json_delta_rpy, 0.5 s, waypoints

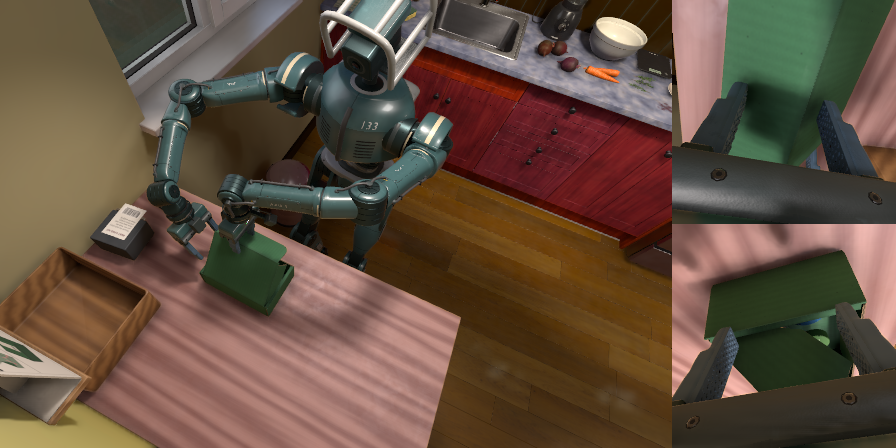R 532 -202 103, -3 43 -90, -100 -5 0, 80. L 494 -90 185, 6 2 -100, 99 9 6, 58. Base. Camera 798 298 1047, -49 -20 -85, -52 85 9

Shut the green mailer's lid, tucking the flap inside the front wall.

{"right": {"position": {"x": 0.5, "y": 0.4, "z": -0.4}, "rotation": {"roll": -0.1, "pitch": 0.0, "yaw": 2.7}}, "left": {"position": {"x": 0.2, "y": 0.0, "z": -0.6}, "rotation": {"roll": 0.0, "pitch": -0.1, "yaw": 0.0}}}
